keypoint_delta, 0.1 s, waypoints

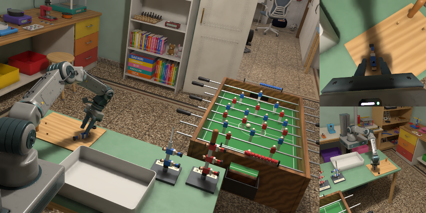R -261 945 1445, -38 87 -31, -65 -1 76, 37. Base. Camera 1011, 7 46 88, 99 -15 0

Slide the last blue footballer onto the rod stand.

R498538501500500498500500498 B501500500
